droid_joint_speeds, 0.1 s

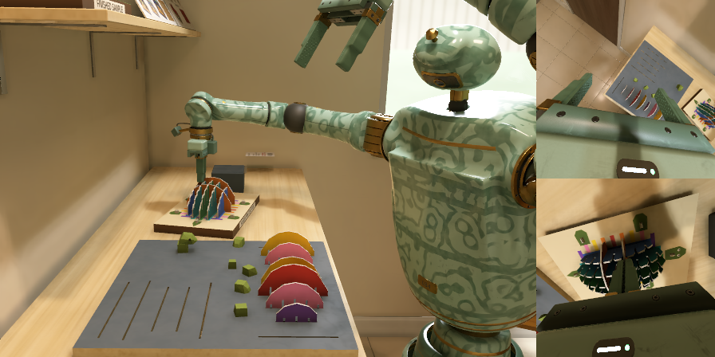R joints 112 79 -90 69 -131 118 -13, 481 -620 109, 1 0 -100, -59 -80 0, 2. L joints 154 22 -86 80 150 -129 106, 522 107 473, 53 0 -85, 0 -100 0, 110. Torso joints 200. Base. Camera 916 751 490, -42 -87 -26, -90 43 2

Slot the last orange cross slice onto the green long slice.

[-0.01, -0.01, 0.00, -0.02, 0.01, -0.02, 0.00, 1.00, 0.00, 0.00, 0.00, 0.00, 0.00, 0.00, 0.00, 0.00, 0.000, 0.000, 0.000, 0.00]
